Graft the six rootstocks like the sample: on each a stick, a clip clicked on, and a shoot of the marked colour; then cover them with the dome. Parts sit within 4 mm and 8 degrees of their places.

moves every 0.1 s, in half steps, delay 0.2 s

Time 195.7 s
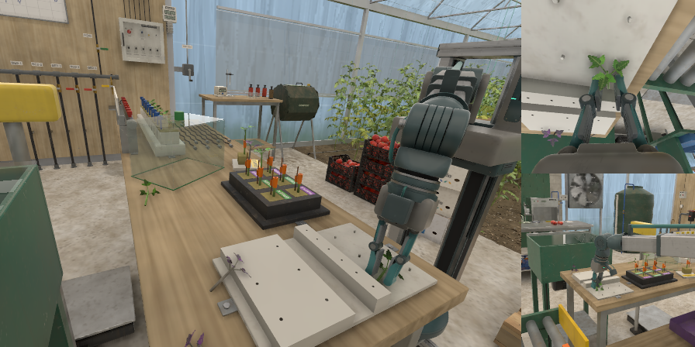C520 R554570337483597485568500427016e578512366

R500500500
hold
hold
hold
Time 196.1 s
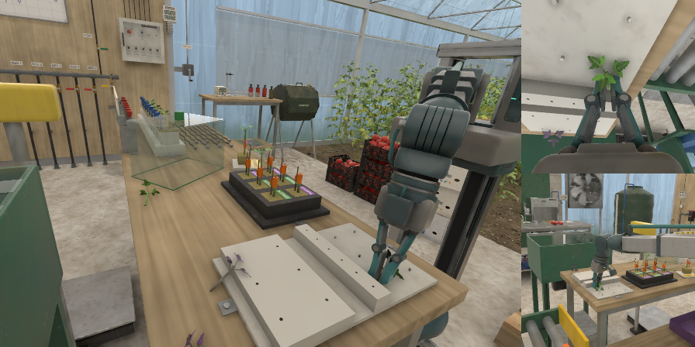C520 R554570337483597485567500426004e578512366

R498480504500504500500
R495462505500510500500
R490452515496528501500
R485452524494548503500
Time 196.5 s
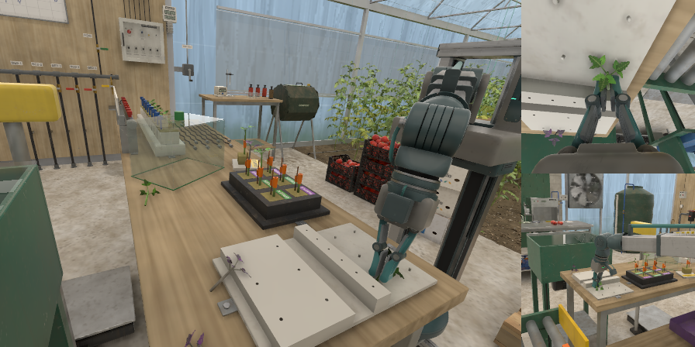C520 R554569338483597485567500425004e578512366

R477460535487572506500
R470468547483590508500
R465474552476604511500
R461476556472610513500
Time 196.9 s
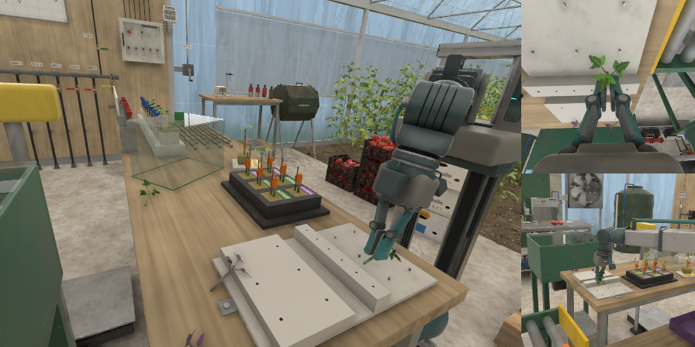C520 R551561342476596487538497407004e579505370

R460478557466612512500
R460478559462612513500
R460478559458612515500
R460476559456610517500
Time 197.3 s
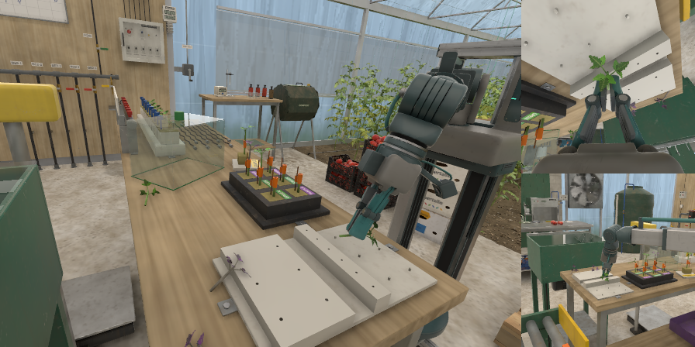C520 R545558350464593489487483402004e581504376

R460476557450608516500
R460478557447606518500
R460478559443606519500
R460478559439604520500
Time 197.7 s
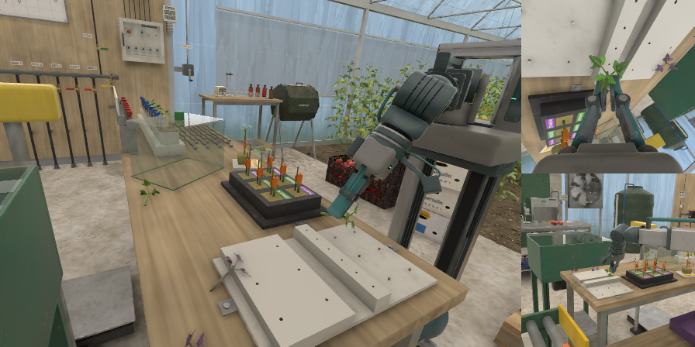C520 R538554361449586493434456440004e582504385

R462476560435600522500
R462476558431596521500
R462478558429594523500
R460478557424592525500
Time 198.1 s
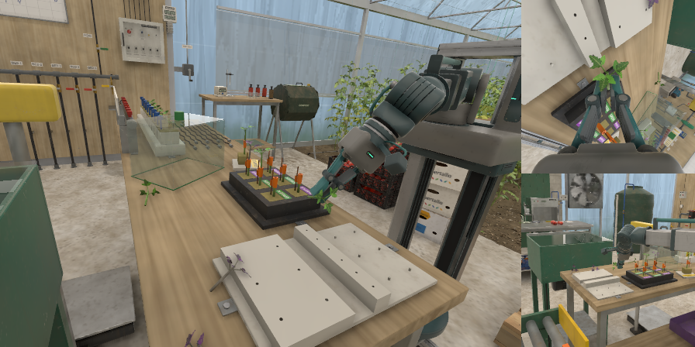C520 R532550370437578496422437501004e583504392

R460478559422588526500
R462476560418584526500
R462476560416582528500
R462476558414578527500
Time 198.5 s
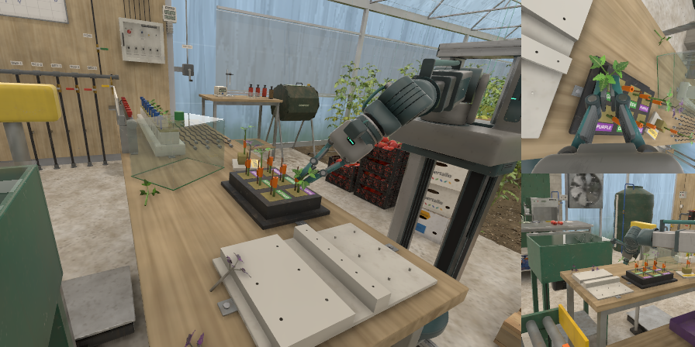C520 R525547379426568499446442561004e584506399

R463480554414572527500
R467486550418564526500
R472498543429552523500
R477508535443540519500
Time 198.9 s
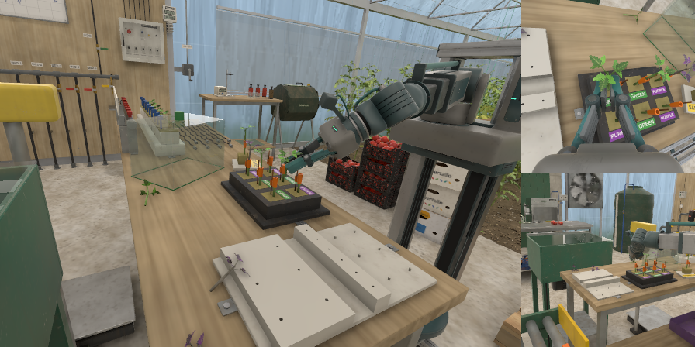C520 R520543387418558502480469593004e584508403

R487510521464524512500
R493506511
hold
R500502502
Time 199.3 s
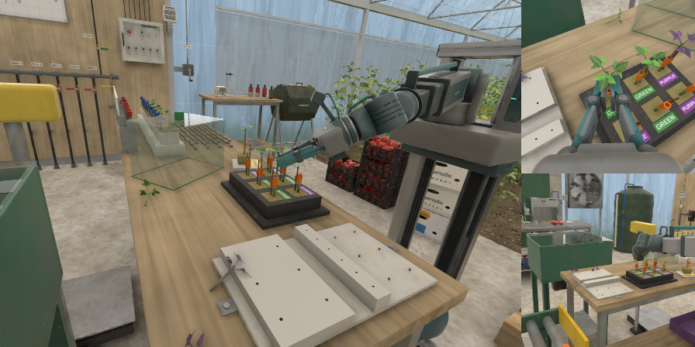C520 R516544392414551503503498600004e583512408

hold
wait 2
R500504500500502500500
R500508500
R500512500
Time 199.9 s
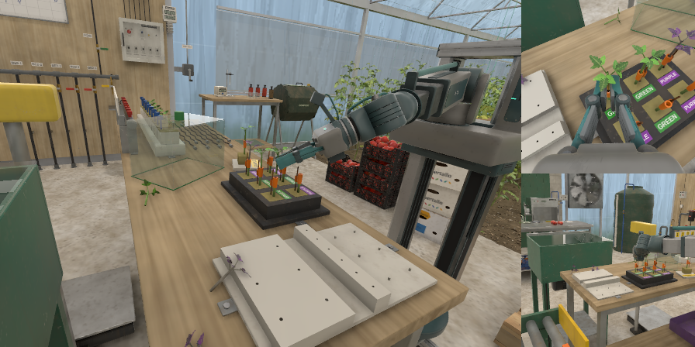C520 R516544393414550503503499600004e583512408

R500514500
R500514500
R500514498
R500512498
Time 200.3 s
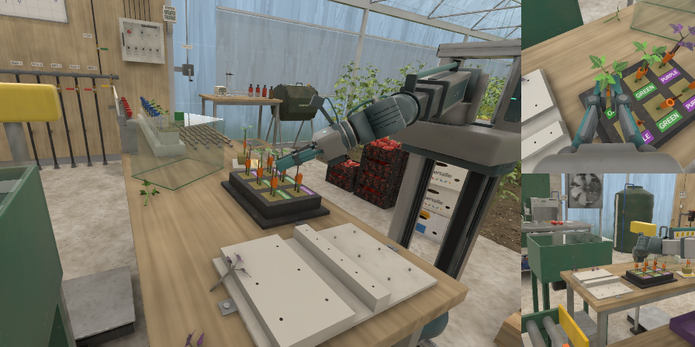C520 R516547393414550504504499600004e583514408

R500514500
R500514500
R500514500
hold
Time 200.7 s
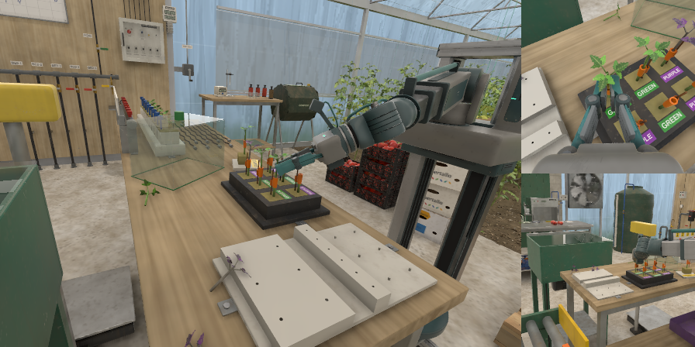C520 R516549393414550504504499600004e583516408

hold
hold
hold
R500500500500500500507
hold
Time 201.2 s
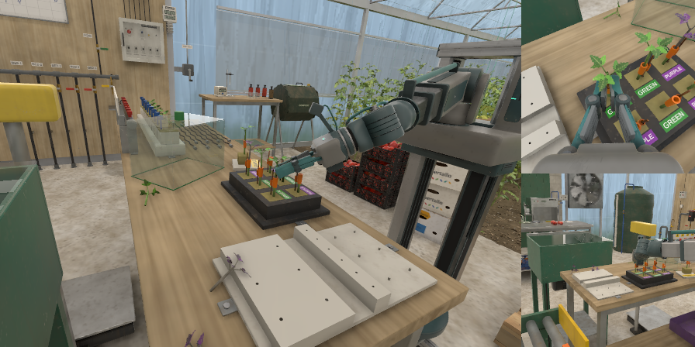C520 R516550393414550504504499600004e583517408

hold
hold
hold
hold
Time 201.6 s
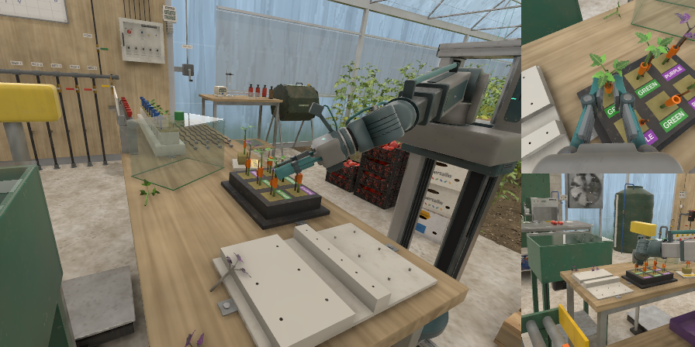C520 R516550392414550504504499600013e583517408

hold
R524492499
R549482498
R561472494506494497500
R558468489517488492503
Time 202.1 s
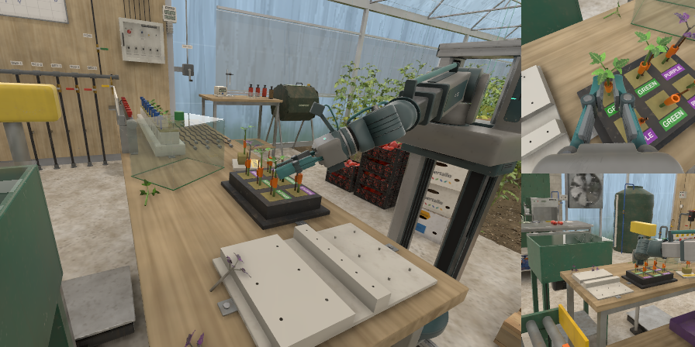C520 R519549392414550504504499600013e585516408

R540468483532474484500
R525470477547462478500
R510472471562446472500
R498474466573432467500
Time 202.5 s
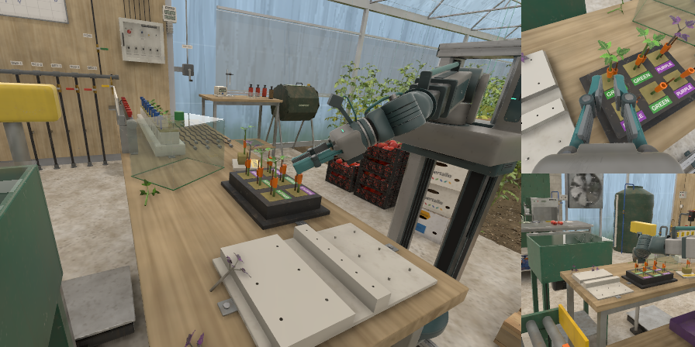C520 R527544390417556502493485599016e591509408

R491478463577422465500
R487478460575414465500
R483482456573408467500
R478486451569404468500
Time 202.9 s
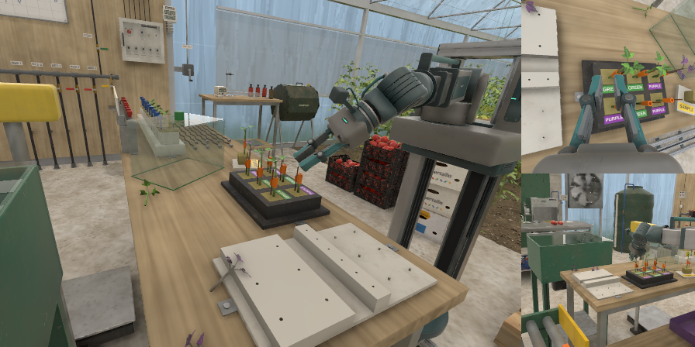C520 R526540385429570497452454575016e584500404

R465498439564402470500
R453508426560400469500
R437524409558398469500
R422536397554394469500
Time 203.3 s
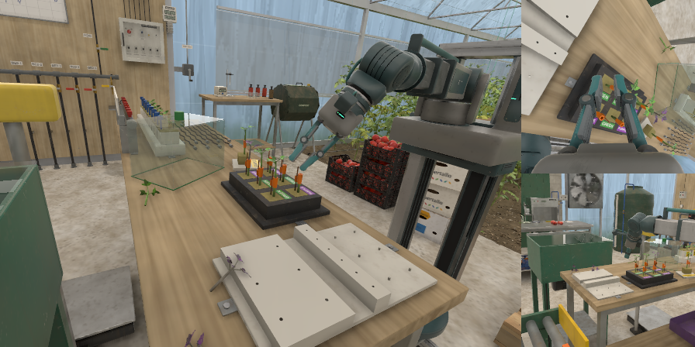C520 R522539376445583492418447521016e571492398

R413544388548392468500
R410548384542390467500
R413548388538390469500
R419546395534388468500
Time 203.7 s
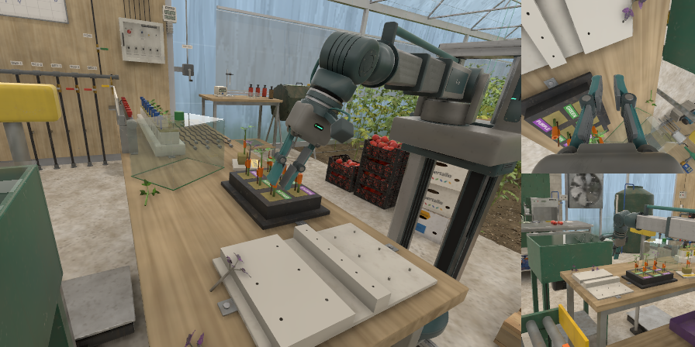C520 R511544361463592491414462465016e554492385

R429542408530386470500
R439538422526386471500
R452532435522386471500
R460530447520386470500
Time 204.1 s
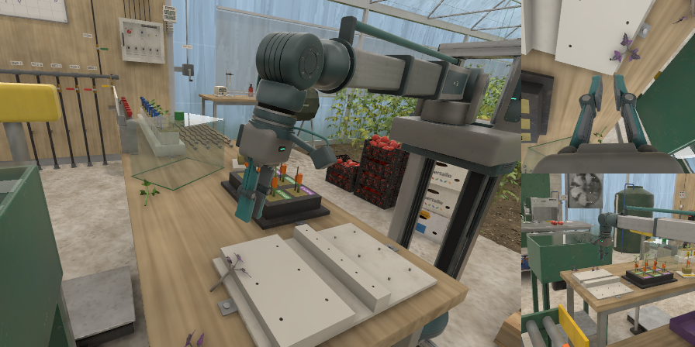C520 R497552343487599495454489412016e523496363

R468528454516388470500
R471532460512392471500
R478536467507406473500
R483540474503422476500
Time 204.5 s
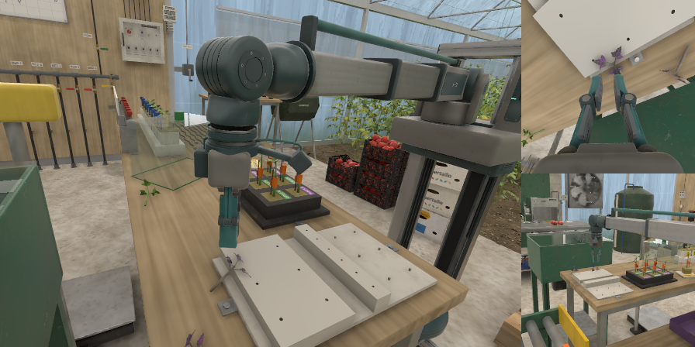C520 R492557335505600502513502401016e508500350

R490532483502448484500
R495520491
hold
hold
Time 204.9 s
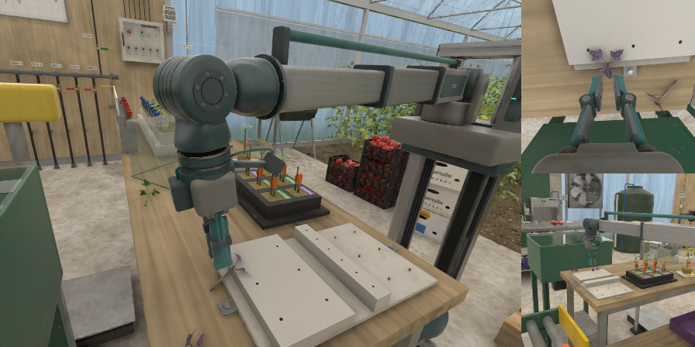C520 R489562331513599507546501411016e500505344

hold
hold
R502514502500498498500
R503526504
R503534504500496498500
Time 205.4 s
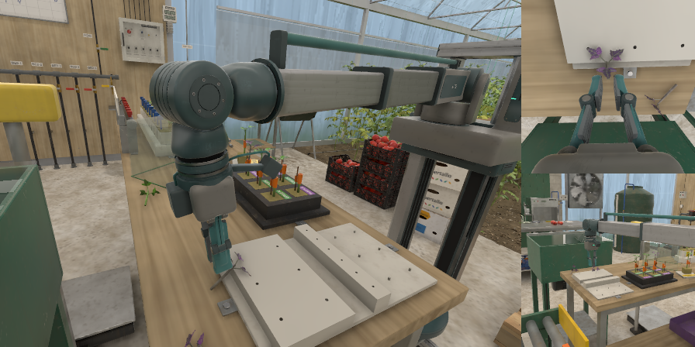C520 R489563331514599508547500412016e500506344

R503534504
R504526502
R502520502
hold
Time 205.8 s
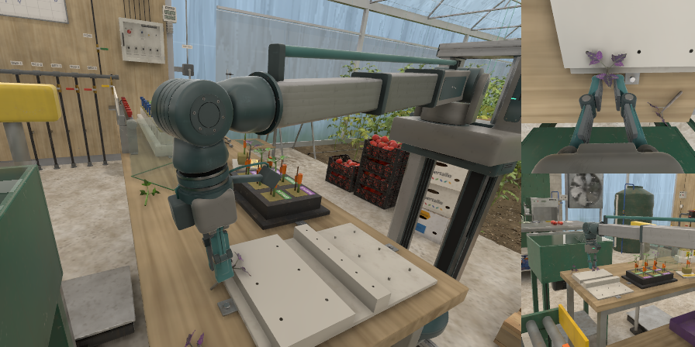C520 R490568332514599508549500413016e500510344

hold
hold
R500502500500500500491
hold
hold
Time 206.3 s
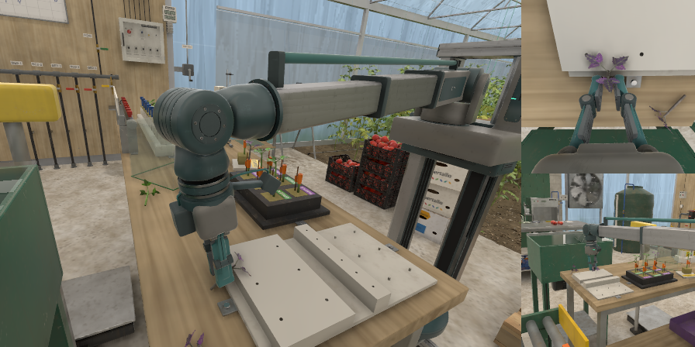C520 R490570332514599508549500413016e501512344

hold
hold
hold
hold
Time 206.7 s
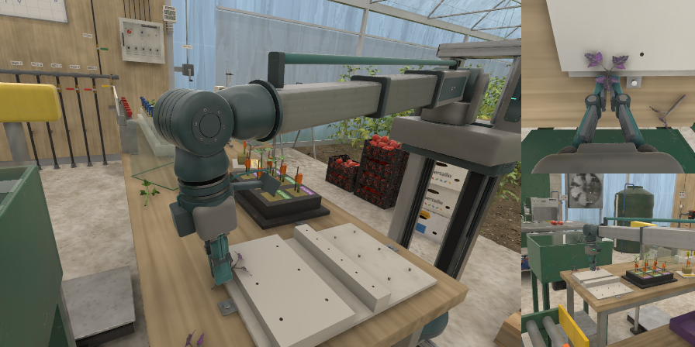C520 R490570332514599508549500413004e501512344

hold
R503478504498504502500
R505454511498510504500
R511430526497526510500
R519418545494544515500
R526410566491566523500
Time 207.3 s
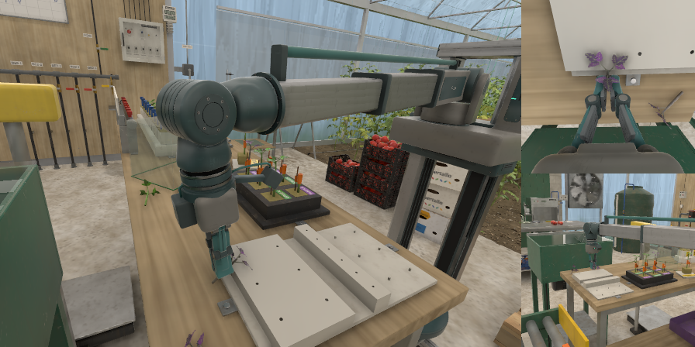C520 R491564334513599506544500410004e502507347

R534404585487584527500
R538404598482598528500
R539410604478606529500
R535424605478612529500
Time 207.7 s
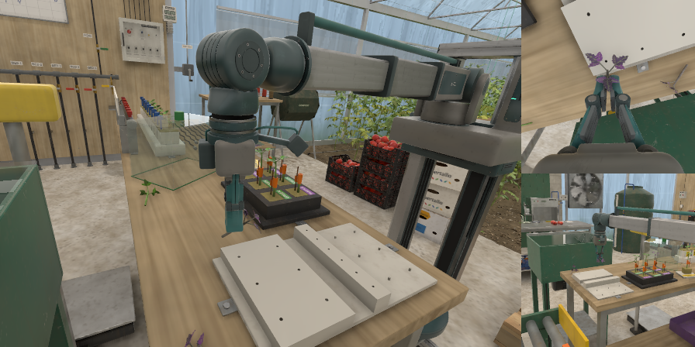C520 R495550346500600497505497400004e514493363

R531440607478614529500
R525458606478614531500
R523472606478614533500
R521482605473612535500
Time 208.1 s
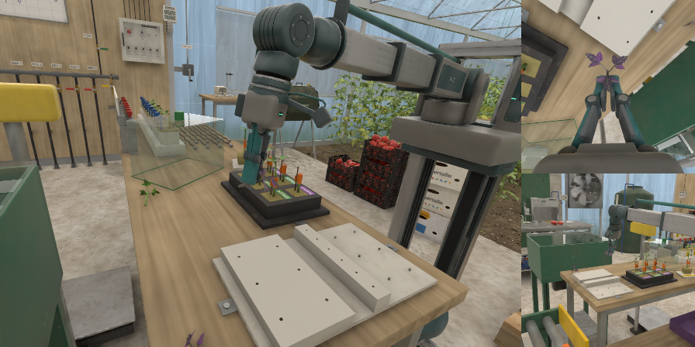C520 R500539362480598491448482417004e531485383

R519484605469612536500
R519484605463610538500
R519484605457608539500
R519484605451604540500
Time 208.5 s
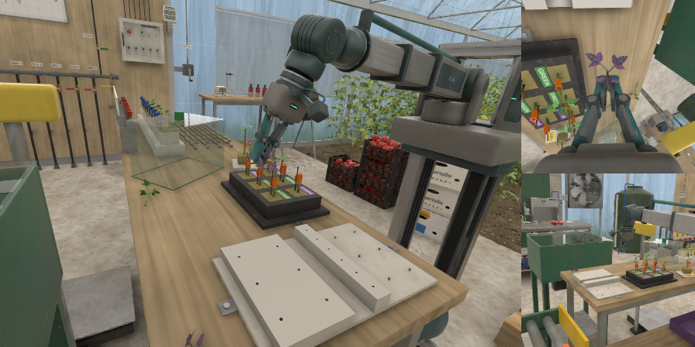C520 R503536379457590496416458465004e547486397

R519484605444600541500
R521484605438594543500
R521486605434590546500
R521490603430586546500
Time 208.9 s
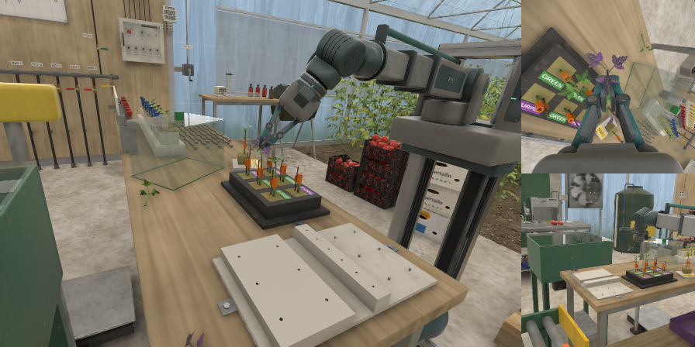C520 R506534396437578501425439527004e561490411

R523498604424584545500
R527510602420580540500
R530522599417574538500
R533538593417568534500
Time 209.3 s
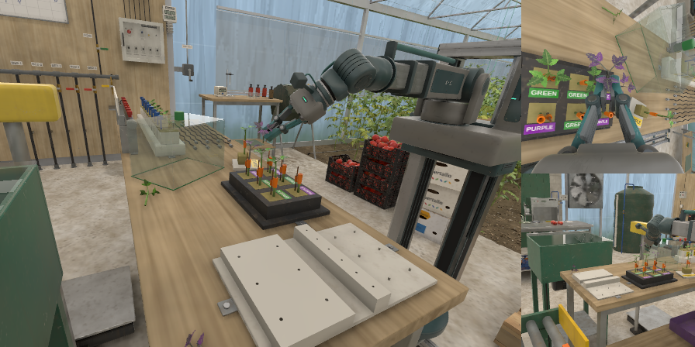C520 R509533413422562506464447577004e574497424

R531548587422562528500
R529554570432550524500
R523552555447538518500
R516540534466524512500
